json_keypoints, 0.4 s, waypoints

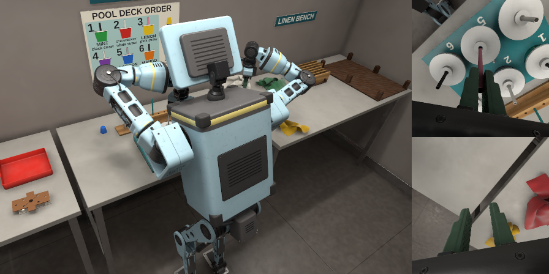R 334 -411 264, 0 0 -100, 74 -68 0, 26. L 283 31 238, 0 0 -100, 82 57 0, 7. Base. Camera -671 648 1086, 59 -49 -64, -58 -81 9
{"right": {"points": [334.1, -410.0, 383.7, 317.3, -395.0, 263.6, 351.2, -426.0, 263.8]}, "left": {"points": [283.3, 31.7, 358.4, 294.3, 38.9, 238.3, 272.3, 23.4, 238.4]}, "base": [0.0, 0.0, 0.000]}

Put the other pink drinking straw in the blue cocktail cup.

{"left": {"points": [283.2, 31.9, 324.1, 291.5, 37.0, 204.1, 275.1, 25.5, 204.1]}, "base": [0.0, -0.1, 0.000]}
